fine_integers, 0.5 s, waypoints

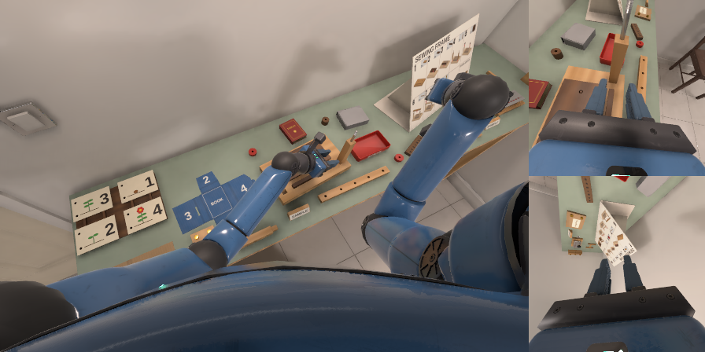R 502 -510 369, 63 -44 -64, 57 82 0, 26. L 494 -277 122, 33 -78 -54, -92 -39 0, 36. Base. Camera 93 -7 828, 45 -5 -89, -12 -99 0
50245,-51031,36882,6827,21872,-3225,2574,49403,-27734,12199,19731,-13083,10849,3597,0,0,0

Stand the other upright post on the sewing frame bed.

50241,-51045,36871,6831,21872,-3230,2574,38042,-11902,10632,20613,-14364,9278,3997,0,7,1
